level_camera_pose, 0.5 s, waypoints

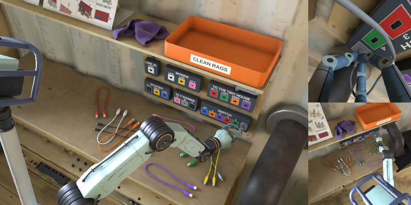R 411 1155 993, 82 6 57, -6 -98 19, 3, tips 0 -12 147, 3 2 143, -9 10 147. Base. Camera 1298, 0 70 72, 100 0 0
R603789498582506557494402519003t500500500i500500500m500500500 B500500500

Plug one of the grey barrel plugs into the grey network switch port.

R604789499582506557494402519000t500511495i495497496m513488491
